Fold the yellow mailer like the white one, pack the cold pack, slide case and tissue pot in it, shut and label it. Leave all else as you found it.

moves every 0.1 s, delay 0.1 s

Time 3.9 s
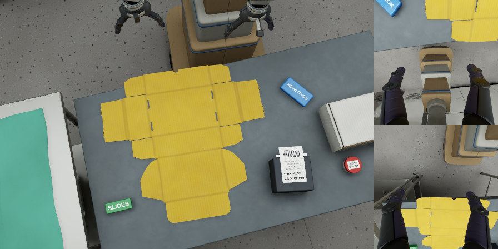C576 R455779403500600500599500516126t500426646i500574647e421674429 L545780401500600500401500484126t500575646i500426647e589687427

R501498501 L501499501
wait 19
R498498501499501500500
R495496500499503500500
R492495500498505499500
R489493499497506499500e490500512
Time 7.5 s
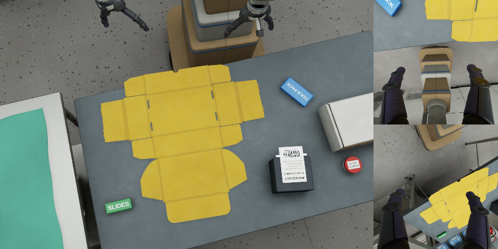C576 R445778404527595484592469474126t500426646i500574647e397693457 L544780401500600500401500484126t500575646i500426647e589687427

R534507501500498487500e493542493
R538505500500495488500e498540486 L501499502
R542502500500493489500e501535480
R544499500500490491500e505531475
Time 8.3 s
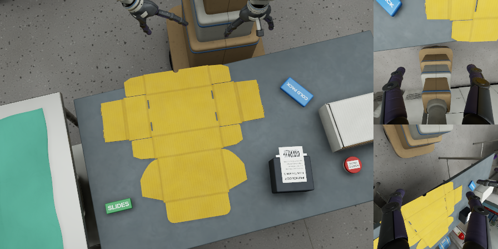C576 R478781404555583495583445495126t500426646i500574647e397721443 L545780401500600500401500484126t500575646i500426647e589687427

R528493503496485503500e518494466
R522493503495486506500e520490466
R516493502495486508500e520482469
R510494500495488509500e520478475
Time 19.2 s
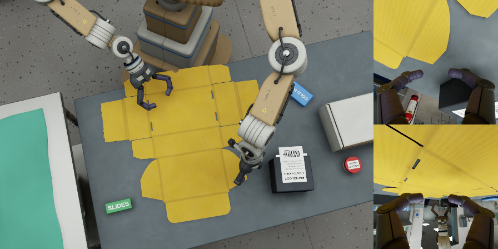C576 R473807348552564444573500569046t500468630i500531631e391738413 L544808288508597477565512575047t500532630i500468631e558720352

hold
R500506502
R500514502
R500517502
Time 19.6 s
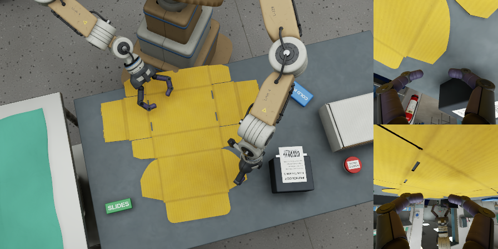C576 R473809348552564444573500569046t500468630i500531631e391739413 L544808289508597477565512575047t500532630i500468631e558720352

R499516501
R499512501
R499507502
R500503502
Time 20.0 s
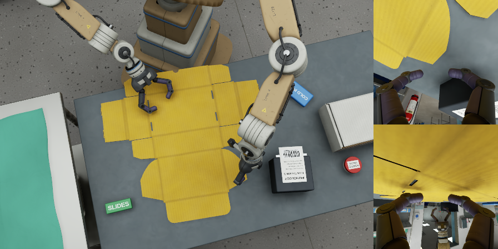C576 R473816348552564444573500569046t500468630i500531631e393744414 L544808289508597477565512575047t500532630i500468631e558720352

hold
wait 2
R499499502
R499500502
R499502501
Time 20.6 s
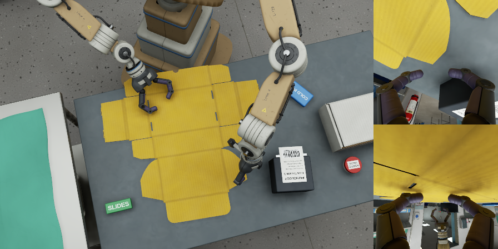C576 R473816349552564444573500569046t500468630i500531631e393745415 L544808289508597477565512575047t500532630i500468631e558720352

R500502501
R500501501
R499502501
Ri500501501
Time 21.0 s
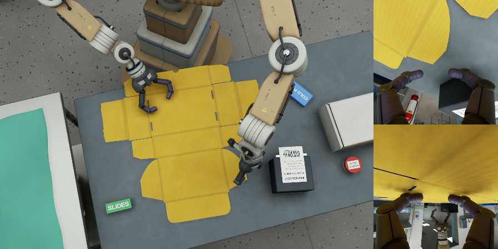C576 R473817348553564444573500569046t500468629i500531630e394745415 L544808289508597477565512575047t500532630i500468631e558720352

hold
Rt500499501
hold
L499500502
R499503502i500501502 L495508501
R499504502 L491517501
R499505502 L490520501500501500500
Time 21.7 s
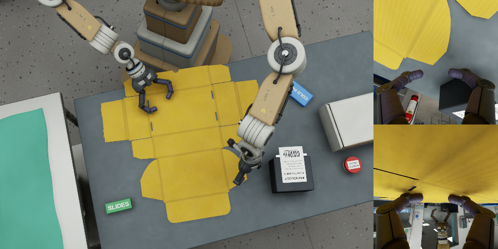C576 R473817348553564444573500569046t500468629i500531630e394745415 L544810288508597477565512575047t500532630i500468631e557721351

R499506502i500502502 L492517501
Rt500499502 L494511501
Ri500502503 L495507501
L495502500
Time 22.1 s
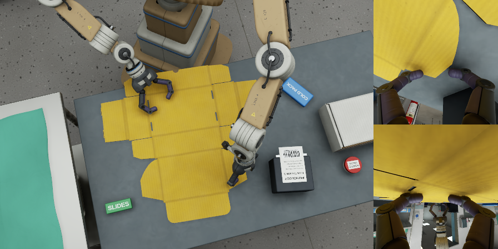C576 R473817348553564444573500569046t500468629i500531630e394746415 L540818288507597477566512574047t500532630i500468631e551727351

L494500501
Ri500503503 L495498501
L496496502
L499497502
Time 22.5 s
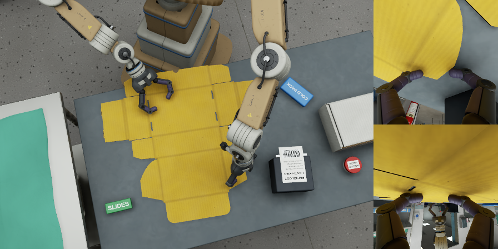C576 R473817348553564444573500569046t500468630i500531630e394746415 L539818288508597477566512574048t500533630i500468631e548727351

Rt500499502 L503498503t500498500
L503500503
Ri500503503 L501501502
L497501501
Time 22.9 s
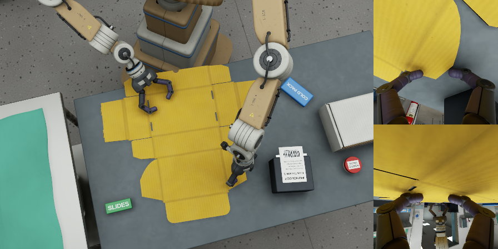C576 R473817348553564444573500569046t500468630i500531630e394746415 L540818288508597477566512574047t500532630i500468631e550727351

L494500501
Ri500504503 L494498501
L494496501
Rt500499502 L495493501
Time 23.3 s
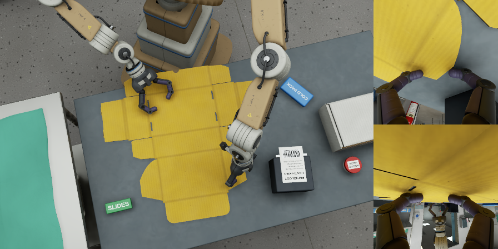C576 R473817348553564444573500569046t500468630i500531630e394746415 L539818288508597477566512574047t500533630i500468631e548727351

L496490502
L497488502500500501500
Rt500499502 L497487502499500503500
Ri500505503 L497487502499500505500
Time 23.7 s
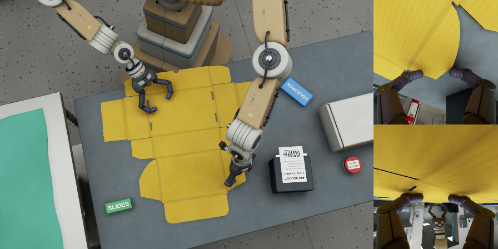C576 R473817348553564444573500568046t500468630i500531630e394746415 L538815288507597477566512574048t500534631i500468631e549726351

L497489502499500505500t500498499
Rt500500502 L499493502
L499496501
L499498501500499501500
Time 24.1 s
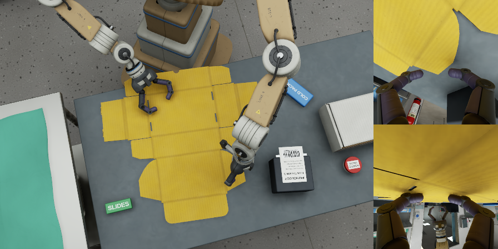C576 R473817348553564444573500568046t500469630i500531630e394746415 L537812288502597476566517574046t500532630i500468631e555723351

Lt500501500
L501498502500500500500
L504496503500500498500
L508495504501500496500
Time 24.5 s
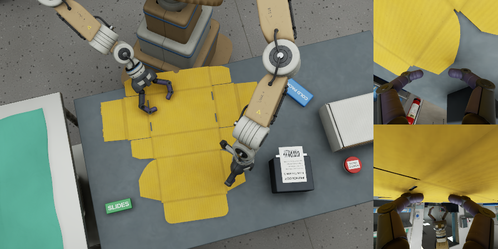C576 R473817348553564444573500568046t500469630i500532631e394746415 L537811287501597476565517574047t500532630i500468631e555723351

L510495504501500495500
Rt500499502 L509495503501500496500
L506496503500500497500
hold
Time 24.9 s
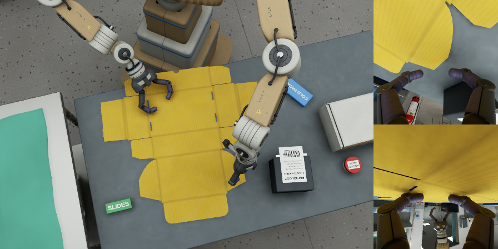C576 R473817348553564444573500568046t500469630i500532631e394746415 L541810288507597478566512574047t500532630i500468631e555722351

hold
hold
L497507499500501500500
L495516497500502500500
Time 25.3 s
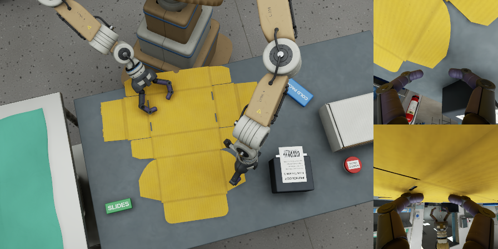C576 R473817348553564444573500568046t500469630i500532631e394746415 L541810288508597477566512574047t500532630i500468631e555722351

Ri500505503 L494518498
L495514499
L496509500
L495505501
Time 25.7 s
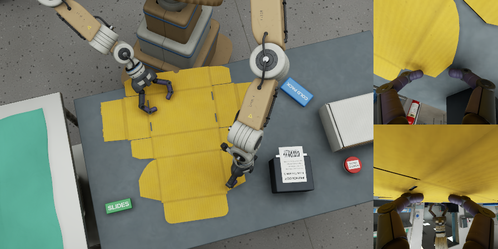C576 R473817348553564444573500568046t500469630i500532631e394746415 L539818287508597477567512573047t500532630i500468631e548727351

L495500502
L494500502
L495498502
L497496502t500499501
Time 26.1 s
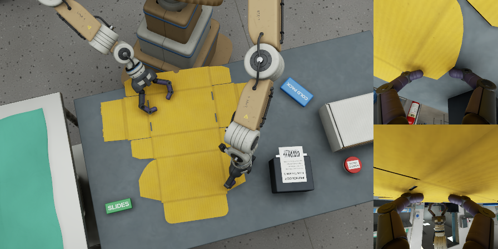C576 R473817348553564444573500568046t500469630i500531631e394746415 L538818286508597477567511573048t500533630i500468631e545729351

L500497503
Rt500498502 L503498503t500497500
L503500503
L501501502500500500500
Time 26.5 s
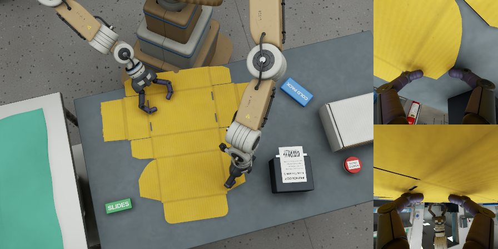C576 R473817348553564444573500568046t500469630i500531631e394746415 L538818286508597477567512573047t500532630i500468631e546728351

L497501502
L494500501t500501500
L494498501
L494495502
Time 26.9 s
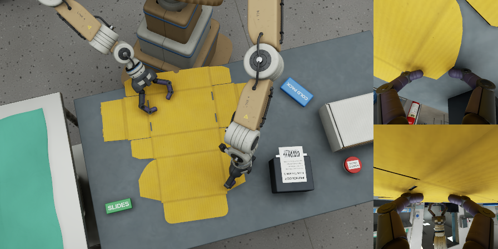C576 R473817348553564444573500568046t500469630i500531631e394746415 L538818286508597478568511573048t500533630i500468631e544729351

L495492502
Ri500506503 L496490502t500498500e503491500
L497489503499500502500
L497488503499500504500t500497499
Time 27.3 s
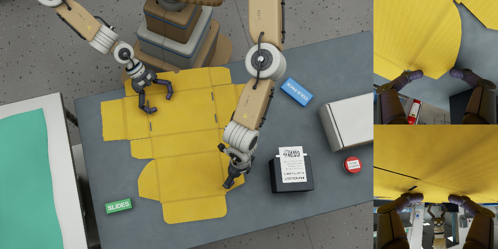C576 R473817348553564444573500568046t500469630i500531631e394746415 L537815286507597477568512573049t500534631i500468631e547725350

L497488502500500505500
L496488502500500505500t500496499
L498492502t500498500
Lt500501500
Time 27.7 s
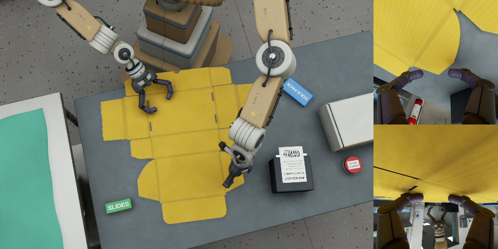C576 R473817348553564444573500568046t500469630i500531631e394746415 L535812286501597476567517572046t500531630i500468631e551723351

hold
Ri500507502
L501498502
L504497503500500499500
L508495504500500497500
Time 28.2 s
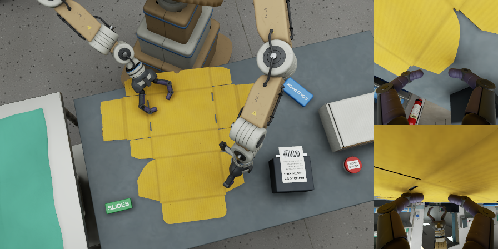C576 R473817348553564444573500568046t500469630i500531631e394746415 L536811286501597477567517573047t500532630i500468631e552723351

L510494504500500495500
L509495503501500495500
L505496503
L502498503500500499500
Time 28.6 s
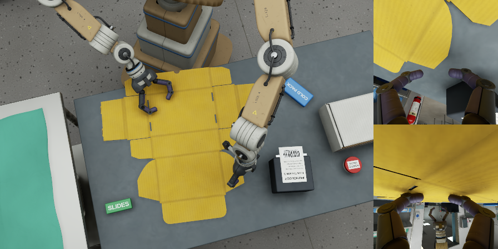C576 R473817348552564443573500568046t500469630i500531630e394746415 L540810287507597477568512573047t500532630i500468631e552722351

hold
hold
L497506500
L495514499500501500500
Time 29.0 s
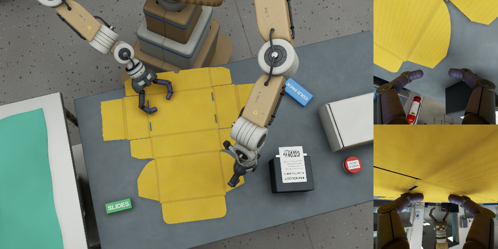C576 R473817348552564443573500568046t500469630i500531630e394746415 L540810287507597477568512573047t500532630i500468631e552722351

L495516500
L496514500499501500500
L497509501
L497505501
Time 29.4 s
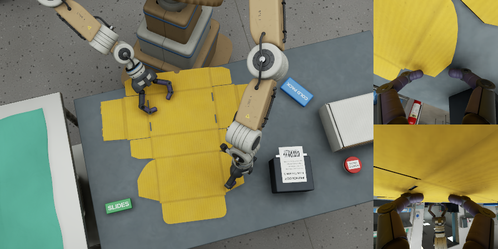C576 R473817348552564443573500568046t500469630i500532630e394746415 L538817286507597477569512572047t500532630i500468631e547727351

Ri500507503 L495501501
L494500502
L495498502
L497497503
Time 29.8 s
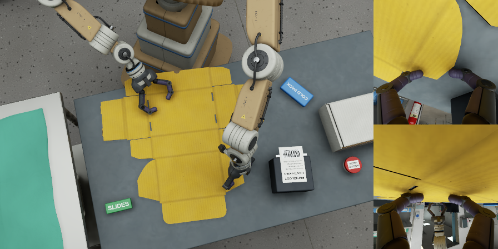C576 R473817348552564443573500568046t500469630i500531630e394746415 L537818285507597477569512572047t500533629i500468631e544728351

Rt500497502 L499497503t500499501
L502497503500500500500
L503499503t500498500
L503501503
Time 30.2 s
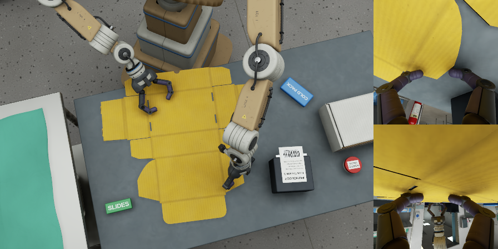C576 R473817348552564444573500568046t500469630i500531630e394746415 L537818285507597477569512571047t500532631i500468631e544728351

L501501503
L498501502
L496500502t500501501
L494500502
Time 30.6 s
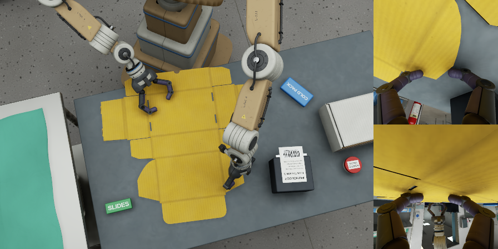C576 R473817348552564444573500568046t500469630i500531630e394746415 L537818285507597477569512572046t500531629i500468631e543729351

Lt500501501
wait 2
R500507503t500498502i500508503
Lt500499501
L496500503
R500508504
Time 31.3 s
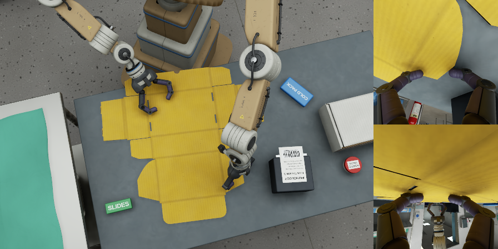C576 R473817348553564444573500568046t500469630i500531630e394746415 L537818285508597477569511571048t500533630i500468631e542729351

L496499503
Lt500498500
hold
L496499503
L496498503
L496497503t500497500
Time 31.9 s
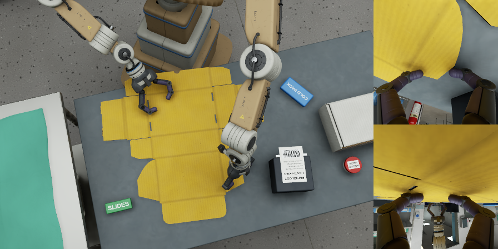C576 R473817348553564444573500568046t500469630i500531630e394746415 L537818285508597477569511571048t500533631i500468631e542729351

L497496503
L497495503t500497500
L497495503t500497500
L497495503
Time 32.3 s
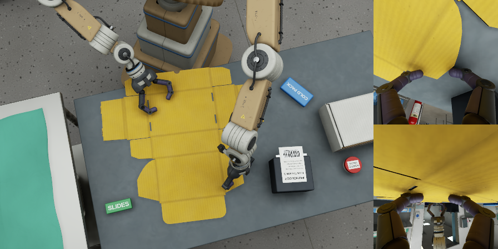C576 R473817348553564444573500568046t500469630i500531630e394746415 L537817285507597477569512571048t500533632i500468631e543728351

Rt500498502
Lt500496499
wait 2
L497496502
L497494502t500497500
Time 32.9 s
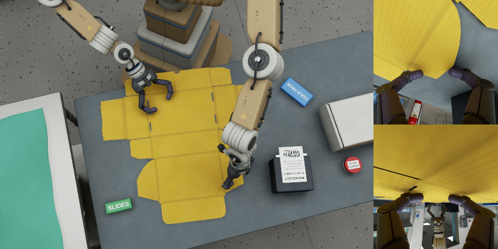C576 R473817348553564443573500568046t500469630i500532630e394746415 L537817285507597477569512571047t500533632i500468631e544727351

L496493501
L496492501500500501500
R500508504 L496491502500500503500
L496490503499500504500
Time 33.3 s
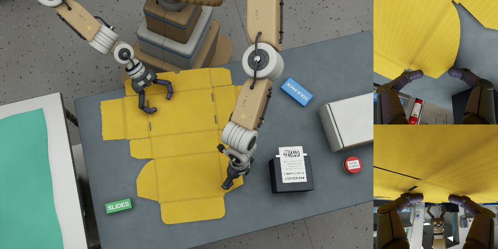C576 R473817348553564443573500568046t500469630i500532630e394746415 L536815285507597477569512571047t500532633i500468631e543726350

L497491503499500505500t500498499
L497491502500500505500
Ri500508504
Rt500499502 Lt500499499
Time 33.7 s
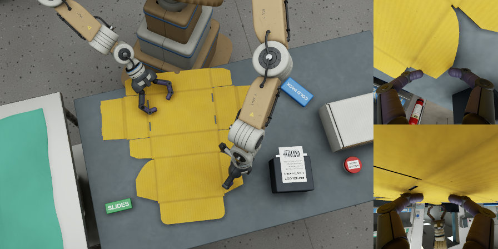C576 R473817348553564443573500568046t500469630i500532630e394746415 L535812285501597476568517571047t500532633i500468631e549724350

Lt500501498
hold
hold
hold
L502502500502499499500
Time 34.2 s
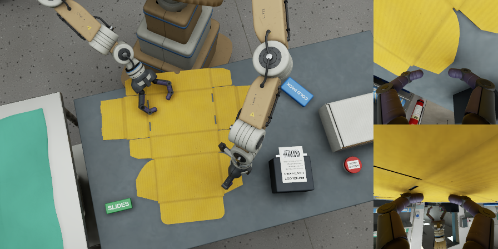C576 R473817348553564444573500568046t500469630i500532631e394746415 L535812285500597477568517571047t500532630i500468631e549724350

L505506496503497498500e459514501
L504504493503497498500e456520504
L501498494502498498500e468522507
Ri500508503 L499496498e483516505
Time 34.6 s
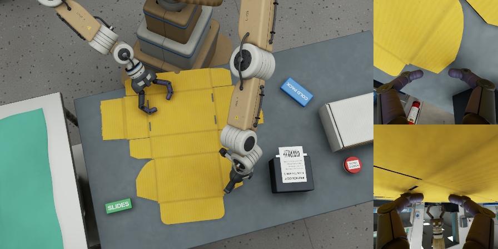C576 R473817348553564444573500568046t500469630i500532631e394746415 L537814282503598481566512574047t500532630i500468631e537729351

L501498502500500499500e495507502
L501499503e499503501
hold
hold
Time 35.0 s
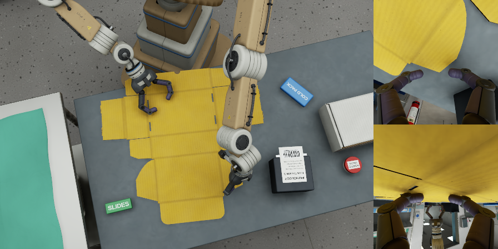C576 R473817348553564444573500568046t500469630i500532631e394746415 L536813281504598482566511574047t500532630i500468631e533733352

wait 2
L501498503
Rt500498502 L501498504
L501498504
Ri500507503
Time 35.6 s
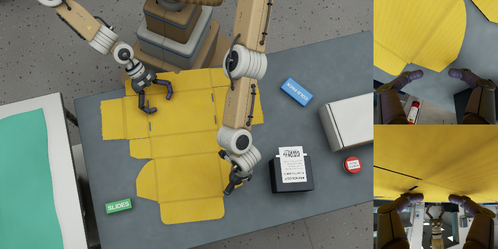C576 R473817348553564444573500568046t500469630i500532631e394746415 L536814282504598482566511574047t500532630i500468631e532733352

hold
hold
L500499505499501500500t500503504i500496505e501497499
L500500506499502499500t500504505e503494498
L501500508499502498500i500497504e507492497
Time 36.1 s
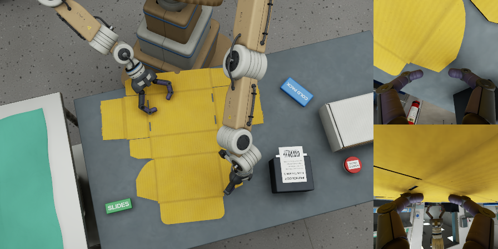C576 R473817348553564444573500568046t500469630i500532631e394746415 L537814282504598481566512574048t500532631i500468632e533732352

L501499509498502497500e510491497
L500499509499503497500e512491497
L500499508499502498500e513494498
L500498506499501499500
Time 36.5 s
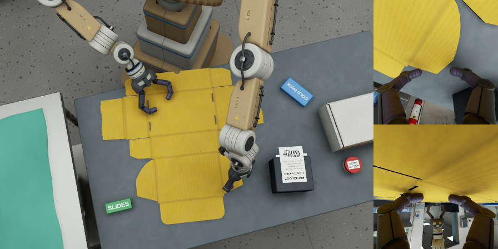C576 R473817348553564444573500568046t500469630i500532631e394746415 L537814284507598479569511571054t500536635i500465635e537728351

hold
L500498503
hold
hold
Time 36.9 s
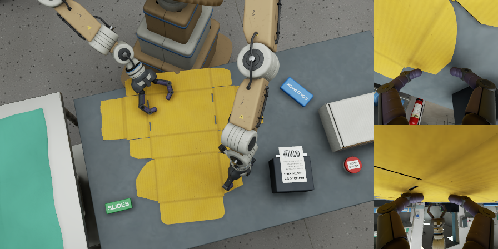C576 R473817348553564444573500568046t500469630i500532631e394746415 L537814284508597478570510571054t500536635i500465635e540727351

L500499503499501505500
L500499503497502509500
L500499502496502510500
L499500501496501509500
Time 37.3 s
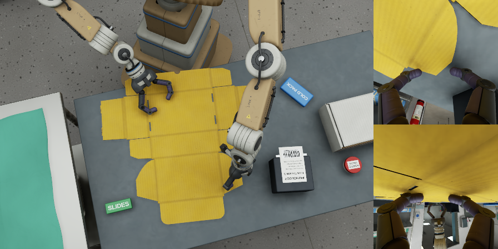C576 R473817348553563444573500568046t500469630i500532631e394746415 L537815285501597476570516569054t500536635i500465635e548726351

L498501501
Rt500499502 L497502502
L495501502
L494500502t500500499
